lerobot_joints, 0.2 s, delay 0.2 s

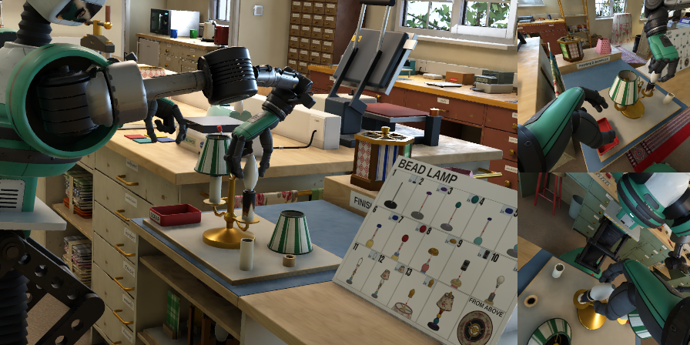R joints 109 11 -112 52 137 -108 -133, 505 -72 195, 1 -1 -100, -99 11 -1, 37, tips 14 21 124, 23 73 125, 7 74 125, -10 42 58, -22 41 52. L joints 13 49 11 129 78 -79 33, 428 200 225, -10 -57 -82, -98 18 0, 45, tips 15 -17 124, 24 -77 125, 6 -77 125, -10 -40 66, -22 -39 60. Torso joints 241. Base. Camera -374 -1483 572, 52 82 -22, 85 -53 6
{"right_j1.pos": 109.1, "right_j2.pos": 10.5, "right_j3.pos": -112.1, "right_j4.pos": 52.4, "right_j5.pos": 137.2, "right_j6.pos": -108.0, "right_j7.pos": -132.9, "right_grip.pos": 39, "right_thumb_x.pos": 13.7, "right_thumb_y.pos": 21.0, "right_thumb_z.pos": 124.0, "right_index_x.pos": 23.2, "right_index_y.pos": 73.1, "right_index_z.pos": 125.1, "right_middle_x.pos": 6.9, "right_middle_y.pos": 73.6, "right_middle_z.pos": 125.0, "right_ring_x.pos": -9.7, "right_ring_y.pos": 41.6, "right_ring_z.pos": 58.1, "right_little_x.pos": -22.0, "right_little_y.pos": 40.7, "right_little_z.pos": 52.3, "left_j1.pos": 12.7, "left_j2.pos": 48.6, "left_j3.pos": 10.6, "left_j4.pos": 128.7, "left_j5.pos": 78.2, "left_j6.pos": -79.1, "left_j7.pos": 32.9, "left_grip.pos": 47, "left_thumb_x.pos": 15.1, "left_thumb_y.pos": -16.8, "left_thumb_z.pos": 124.4, "left_index_x.pos": 23.6, "left_index_y.pos": -77.1, "left_index_z.pos": 125.2, "left_middle_x.pos": 6.1, "left_middle_y.pos": -77.4, "left_middle_z.pos": 125.0, "left_ring_x.pos": -9.9, "left_ring_y.pos": -39.9, "left_ring_z.pos": 66.3, "left_little_x.pos": -21.5, "left_little_y.pos": -39.2, "left_little_z.pos": 59.7, "t1.pos": 240.9, "forward.pos": 0.0, "left.pos": 0.0, "turn_left.pos": 0.0}

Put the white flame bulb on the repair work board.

{"right_j1.pos": 110.0, "right_j2.pos": 31.8, "right_j3.pos": -107.8, "right_j4.pos": 76.0, "right_j5.pos": 139.9, "right_j6.pos": -76.1, "right_j7.pos": -84.1, "right_grip.pos": 41, "right_thumb_x.pos": 14.5, "right_thumb_y.pos": 19.2, "right_thumb_z.pos": 124.0, "right_index_x.pos": 22.9, "right_index_y.pos": 74.2, "right_index_z.pos": 125.0, "right_middle_x.pos": 6.2, "right_middle_y.pos": 74.0, "right_middle_z.pos": 125.0, "right_ring_x.pos": -9.7, "right_ring_y.pos": 40.6, "right_ring_z.pos": 63.7, "right_little_x.pos": -21.6, "right_little_y.pos": 39.7, "right_little_z.pos": 57.9, "left_j1.pos": 12.6, "left_j2.pos": 48.5, "left_j3.pos": 10.6, "left_j4.pos": 128.6, "left_j5.pos": 78.2, "left_j6.pos": -79.1, "left_j7.pos": 32.8, "left_grip.pos": 48, "left_thumb_x.pos": 15.2, "left_thumb_y.pos": -16.6, "left_thumb_z.pos": 124.4, "left_index_x.pos": 23.8, "left_index_y.pos": -76.4, "left_index_z.pos": 125.3, "left_middle_x.pos": 6.8, "left_middle_y.pos": -77.4, "left_middle_z.pos": 124.9, "left_ring_x.pos": -9.8, "left_ring_y.pos": -40.0, "left_ring_z.pos": 66.7, "left_little_x.pos": -20.4, "left_little_y.pos": -39.2, "left_little_z.pos": 59.7, "t1.pos": 241.7, "forward.pos": 0.2, "left.pos": -0.2, "turn_left.pos": 0.0}
